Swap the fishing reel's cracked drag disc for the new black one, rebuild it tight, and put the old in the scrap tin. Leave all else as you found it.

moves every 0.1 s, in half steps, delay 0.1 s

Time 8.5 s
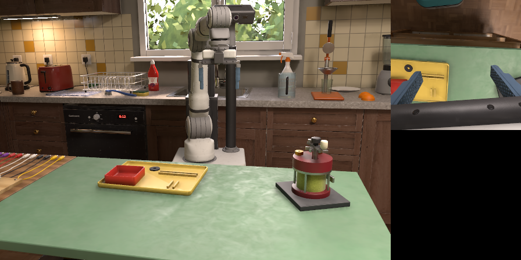C513 R519539568500600500599500490110e504499658

hold
R500496500
R500490500e500490500
R500480500e500478500
R500468500e500466500
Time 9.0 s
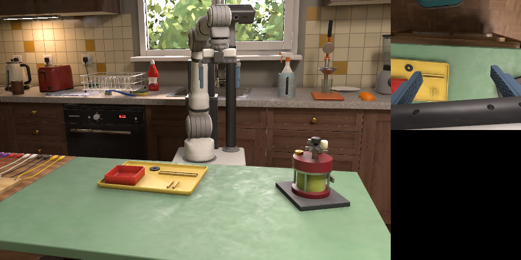C513 R519537568500600500599500490110e504497658

R500460500e500460500
R500450500e500456500
R500446500e501456497
R500446500e501456497
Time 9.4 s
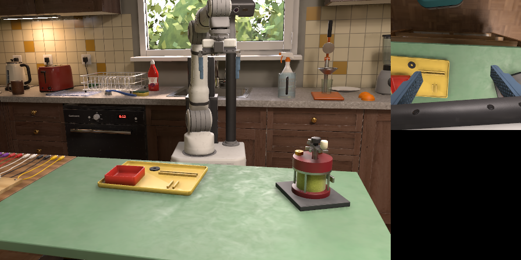C513 R519527568500600500599500490110e504488658

R500454500e500456500
R500456500e500456500
R500458500e500456500
R500456500e500456500
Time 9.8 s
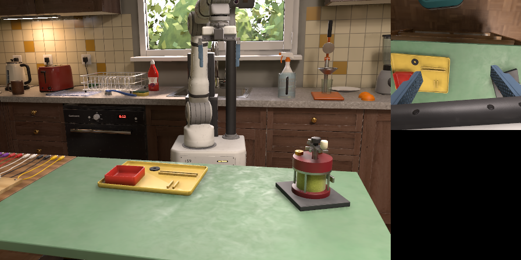C513 R519518568500600500599500490110e504479657

R500456500e500456500
R500456500e500456500
R500456500e500456500
R500458500e500456500
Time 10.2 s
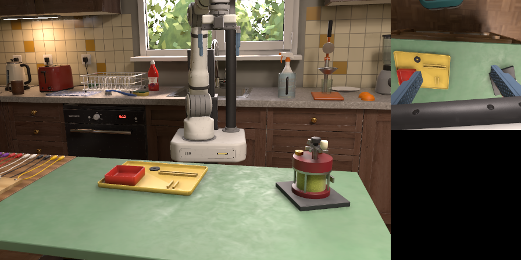C513 R519509568500600500599500490110e504471657

R498456501e500456500
R498454501e500456500
R500456500e500456500
R500458500e500456500
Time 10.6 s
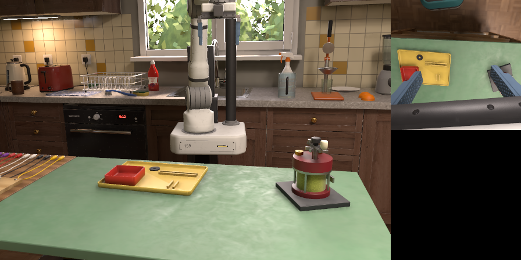C513 R519500568500600500599500490110e504462657

R500458500e500456500
R500454500e500456500
R501456502e500456500
R501458502e500456500
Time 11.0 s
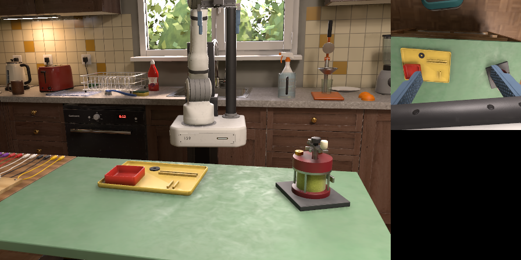C513 R519491568500600500599500490110e504453657

R500458500e500456500
R500460500e500456500
R500466500e499456503
R500476500e499464503
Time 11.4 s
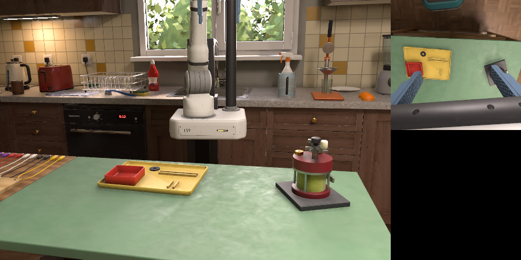C513 R519483568500600500599500490110e504444658

R500486500
R500496500
hold
hold
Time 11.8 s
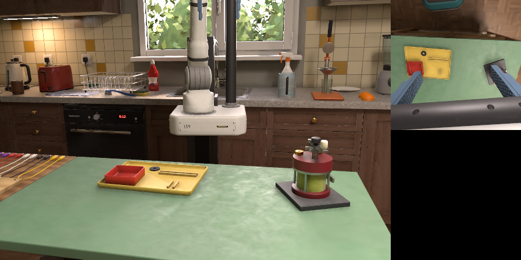C513 R519482568500600500599500490110e504441658

hold
B503500499
B510500498
B520500495
B530500491
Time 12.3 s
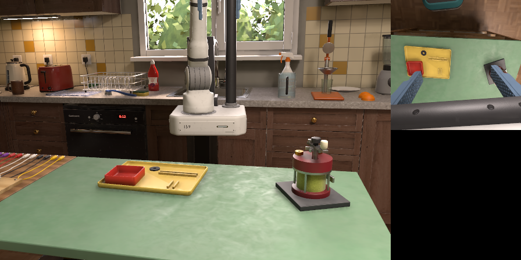C513 R519482567500600499599500490110e504441656

B538499487
B544499484
B547499483
B548499482
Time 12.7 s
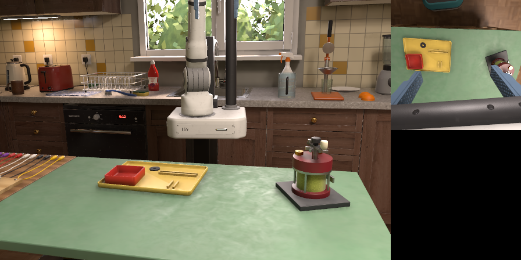C513 R515482549500600499599500488110e501441637

B545499482
B540498484
B533498487
B524498492
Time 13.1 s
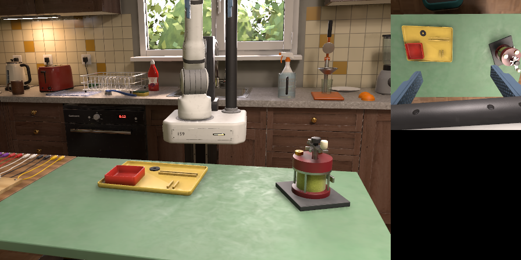C513 R508482531500600500599500484110e498441621

B513497498
hold
hold
hold
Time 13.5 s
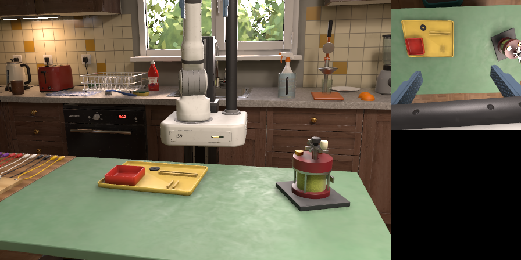C513 R506482527500600500599500483110e498441617

hold
hold
hold
hold
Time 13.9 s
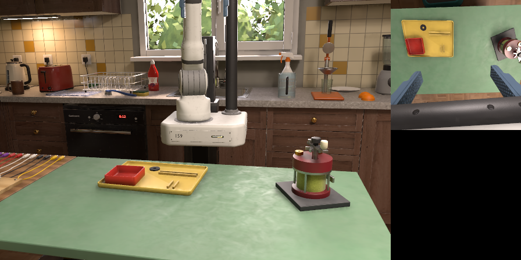C513 R506482527500600500599500483110e498441617

hold
hold
R503502498500502500460 B500500500
R521518489500518500460
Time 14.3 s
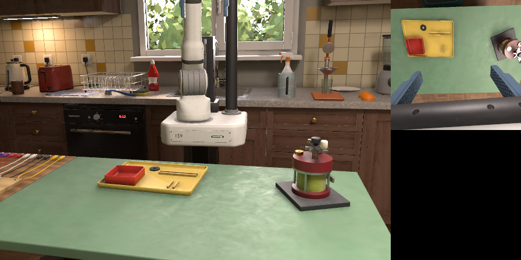C513 R506482527500600500598500483110e498441617

R544538476500536500460
R569560463500552500460
R582572454500564500460
R589578450500572500460
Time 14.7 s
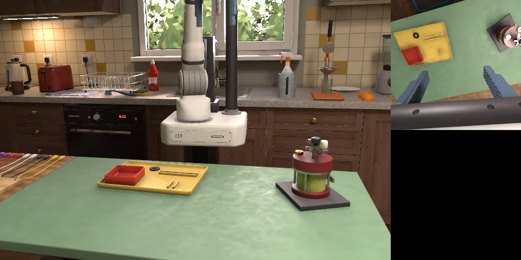C513 R518492520500600500587500451079e501443610

R591578449500574500460
R591578449500574500463
R591580449499572498500
R591580449499572498500
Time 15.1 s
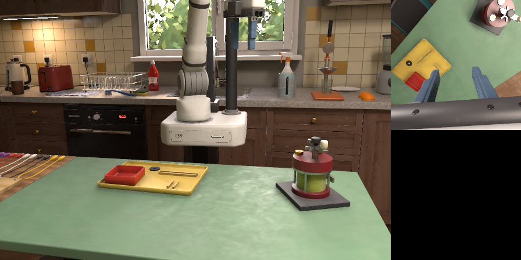C513 R537509509500600500552501415043e508448597

R591578449497574499500
R591578449498574501500
R591578449500574500500
R589580450499574498500
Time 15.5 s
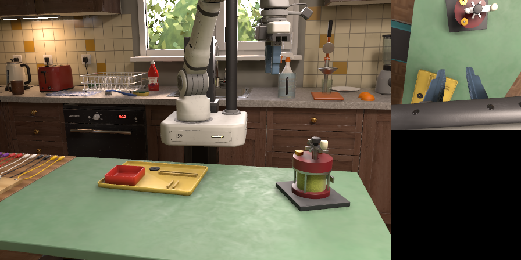C513 R555525499499600501503501400033e519457583

R588580448497574499500
R589578450497572499500
R587576451499570498500
R575564457499560498500
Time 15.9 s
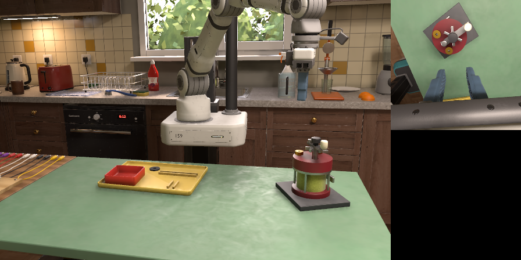C513 R573541489500600500454500411033e531471570

R555548467499546498500
R531526482497526499500
hold
R500498500500502500500
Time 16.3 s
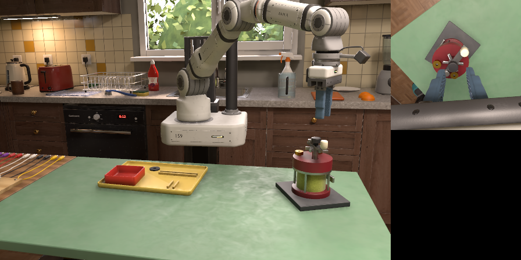C513 R581547484500600500436500423033e536480565

R498498501
hold
R499502503
R496518509500496500500
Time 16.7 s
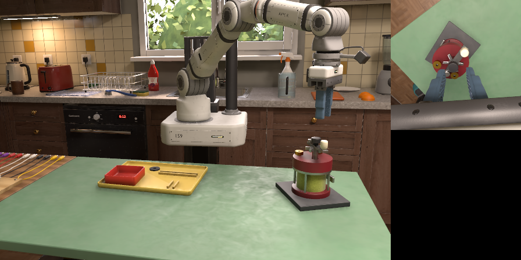C513 R581547484500600500436500424033e536480565

R494540516500492500500
R491560520500490500500
R490568518500490500500
R491556513500492500500
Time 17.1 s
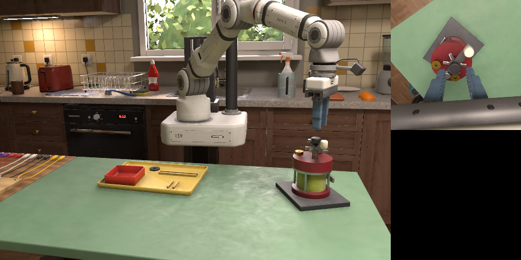C513 R580556487500600500440500420033e535478566

R496538505
R501520502
R501514502
R500508500
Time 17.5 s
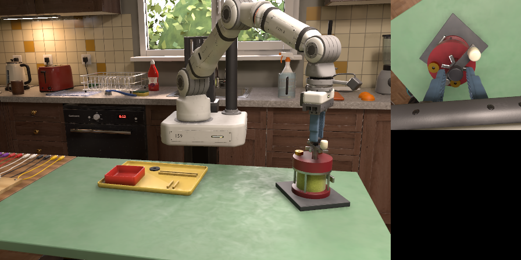C513 R579564488500600500442500419033e536479566

hold
hold
R500500500500500500467
hold
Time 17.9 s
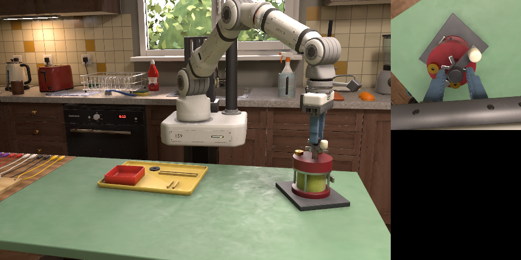C513 R579565488500600500442500419030e536479566

hold
R500498500
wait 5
R500496500
hold
hold
R500496500499452498500
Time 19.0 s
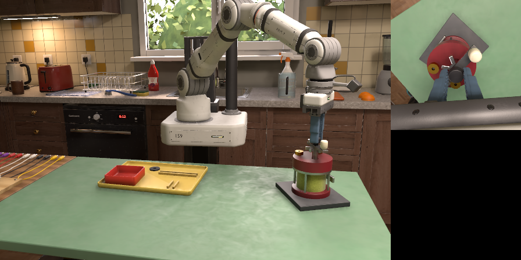C513 R579565488500600500442500419024e536479566

R500496500499404498500
R500496500500378500500
R500496500500376500500
R500496500500374500500
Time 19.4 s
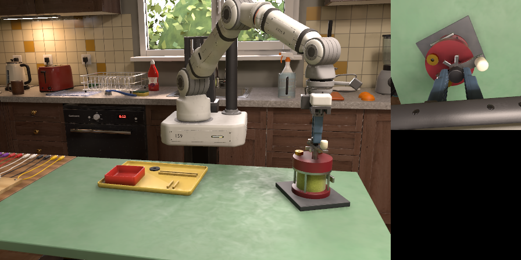C513 R579565488500600500501500400024e536479566

R500496500500376500500
R499496498502376499500
R499496498502376499500
R499496498500374500500
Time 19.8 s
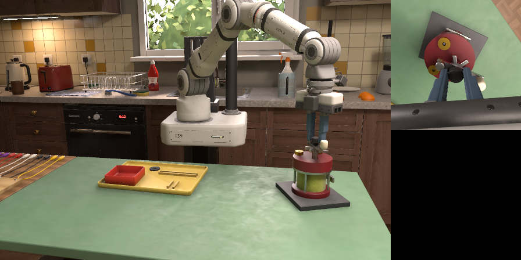C513 R579565489500600500570500429024e536479566

R501496497500376500500
R501496497500376500500
R501496497500376500500
R502496499499374498500
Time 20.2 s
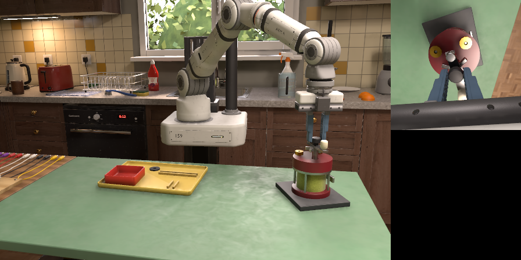C513 R579565489500600500598500518024e536479566

R502496499499374498500
R502496499499376498500
R502496499500376500500
R502496499502376499500
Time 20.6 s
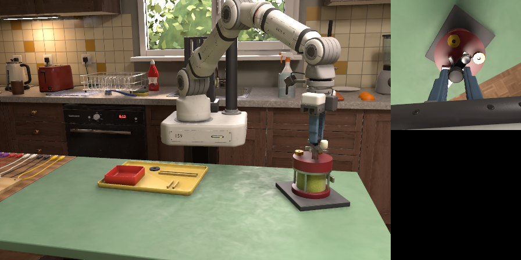C513 R579565488500600500549500587024e536479566

R502496499502376499500
R502496499501376497500
R502496499501374497500
R502496499500374500500
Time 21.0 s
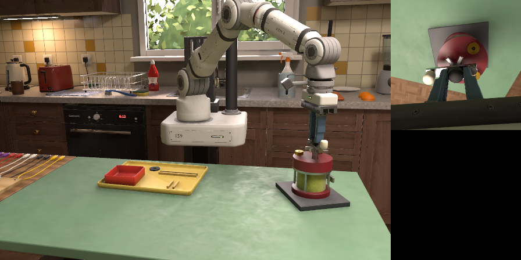C513 R579565488500600500465500594024e535479566

R502496499500376500500
R500496500500376500500
R500496500500376500500
R500496500500376500500
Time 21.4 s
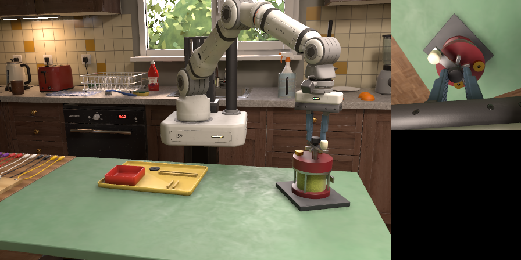C513 R579564488500600500406500533024e535479566

R500496500500384500500
R500496500500424500500
R500496500500468500500
hold
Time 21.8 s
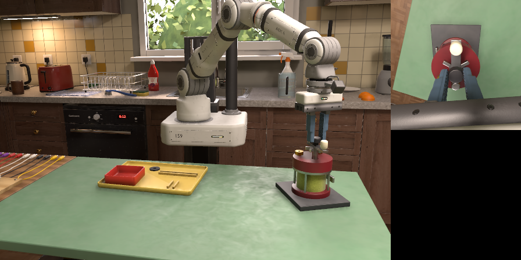C513 R579564488500600500405500469024e536479566

hold
R500496500500500500510
R500496500500500500509
hold
hold
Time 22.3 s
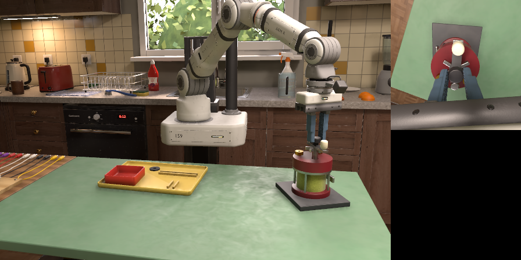C513 R579564488500600499405500468029e535478566

R500502500502508499500
R500502500500548500500
R498500501500592500500
R499498503500616500500
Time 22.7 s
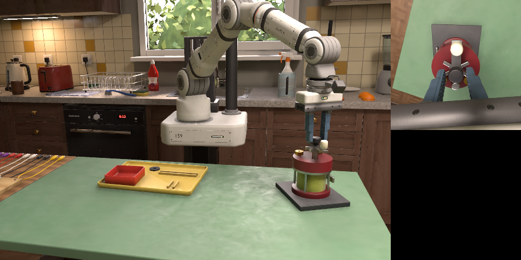C513 R579564488500600500402500480033e535479566

R501500502500622500500
R500500500500622500500
R500500500500622500500
R500498500500622500500
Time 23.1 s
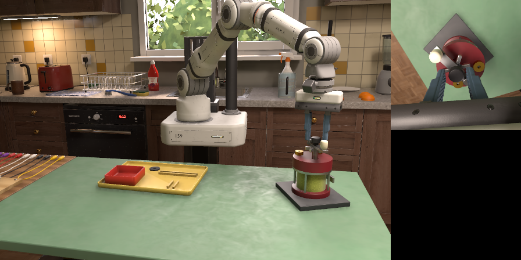C513 R579564488500600500426500567033e535479566

R500500500500622500500
R500500500500622500500
R500500500500622500500
R500500500501622502500
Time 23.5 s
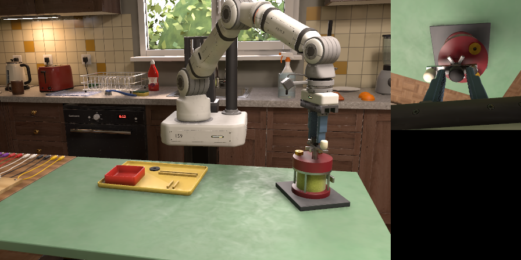C513 R579564488500600500502500600033e535479566

R501500502501622502500
R500500500500624500500
R498498501500624500500
R498498501500622500500
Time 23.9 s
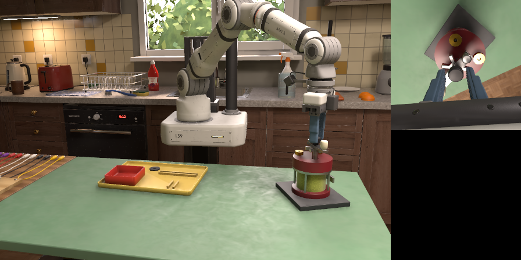C513 R579564488500600500577500564033e535479566

R500500500498622501500
R500500500498622501500
R500498500500622500500
R500498500500622500500
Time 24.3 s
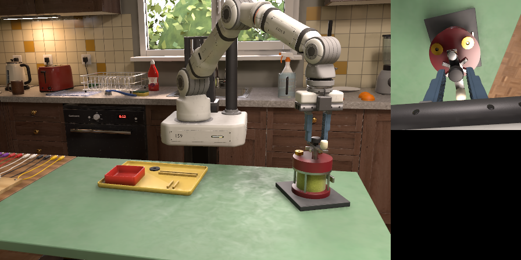C513 R579564488500600500599500484033e536479566

R500500500500622500500
R501500502500622500500
R500500500500614500467
R500500500500576500500
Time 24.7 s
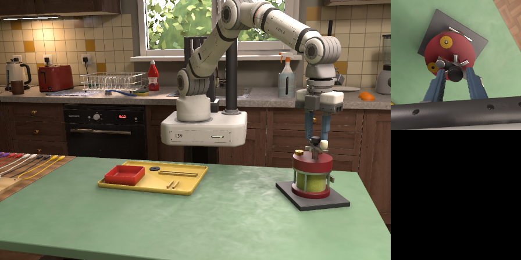C513 R579564488500600500561500421033e536479566

hold
hold
hold
hold
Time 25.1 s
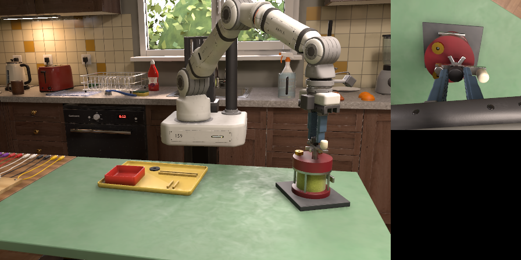C513 R579564488500600501532501405024e536479566

R502498499498492501500
R502498499497452499500
R502498499499408498500
R502498499499382498500
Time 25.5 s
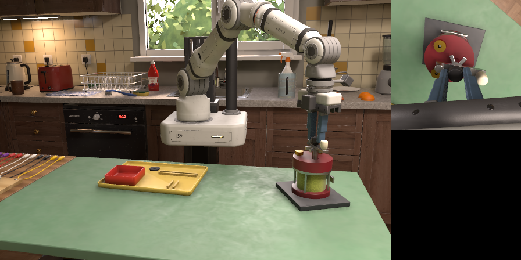C513 R579564488500600500559500420024e536479566

R502498499500378500500
R502498499500378500500
R502498499502378499500
R500498500502378499500
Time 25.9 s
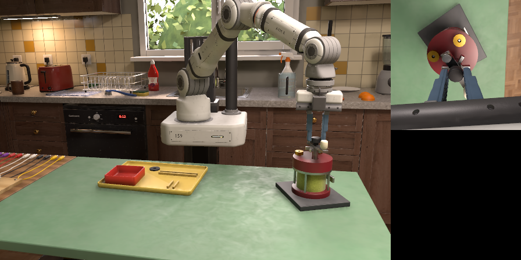C513 R579564488500600500600500492024e536479566

R500498500500378500500
R500498500499378498500
R500498500499378498500
R500498500502376499500
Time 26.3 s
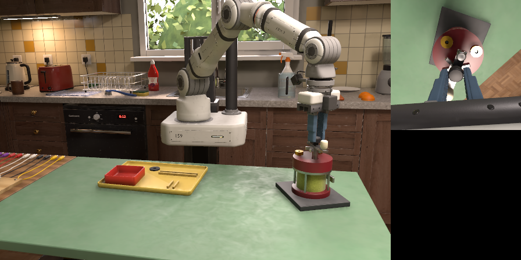C513 R579564488500600500572500570024e536479566

R500498500502376499500
R500498500500378500500
R500498500500378500500
R500498500502378499500
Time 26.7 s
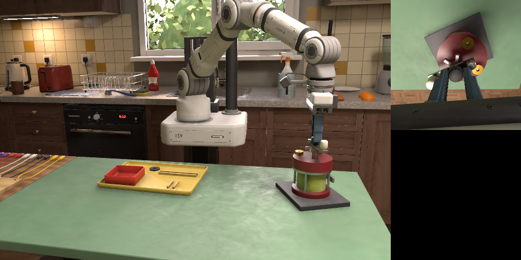C513 R579564488500600500494500600024e536479566

R499498498502378499500
R499498498500378500500
R499498498500378500500
R499498498500376500500
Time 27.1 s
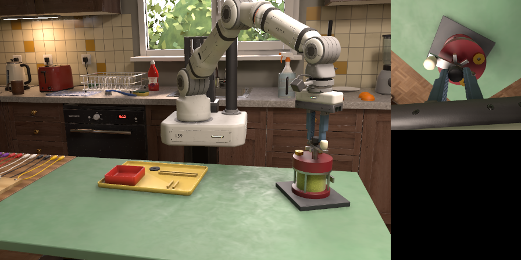C513 R579564489500600500421500561024e535479566

R499498498500376500500
R501498497500378500500
R501498497500386500500
R501498497500424500500
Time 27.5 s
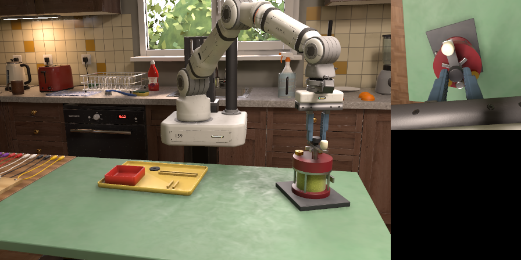C513 R579564489500600500402500481024e536479566

hold
hold
hold
R501498497500500500510
R501498497499500498509
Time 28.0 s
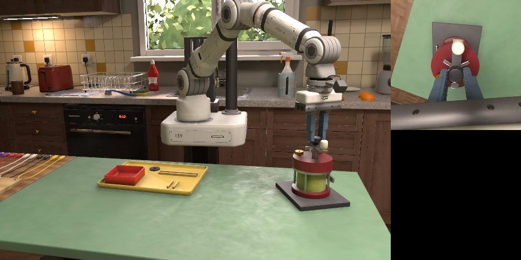C513 R579564489500600500405500468024e536479566

hold
R500500500500502500500
R501500502500526500500
R501500502500572500500
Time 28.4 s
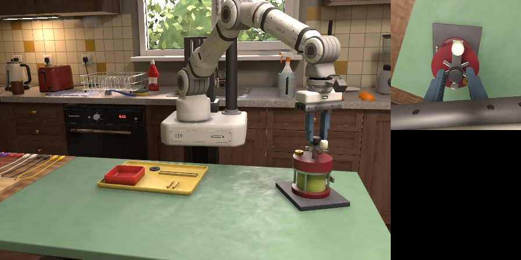C513 R579564488500600500404500473033e535479566

R498500501500608500500
R498500501500620500500
R500500500500622500500
R500500500501622502500
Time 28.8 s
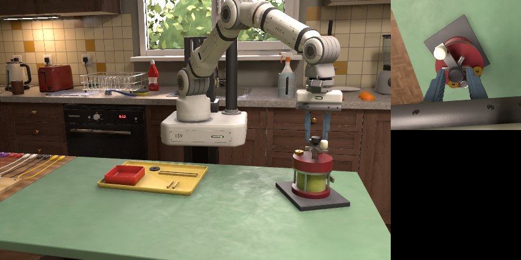C513 R579564488501600500413501549033e535478566

R501498502501622502500
R500500500498622501500
R500498500498622501500
R498500501500622500500
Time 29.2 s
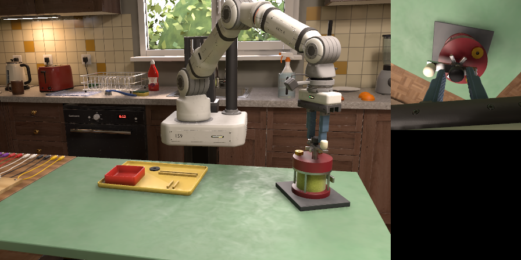C513 R579564488500600499480501598033e535479566

R500500500500624500500
R500500500500624500500
R501498502500622500500
R500500500500622500500
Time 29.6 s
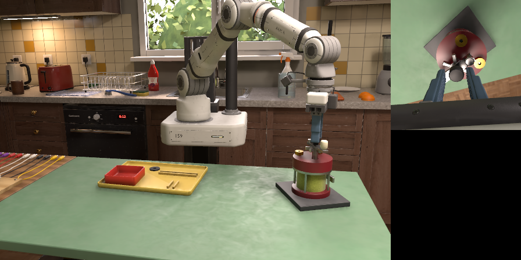C513 R579564488500600500562500579033e535479566

R500500500500622500500
R500500500500622500500
R500498500500622500500
R500498500500622500500
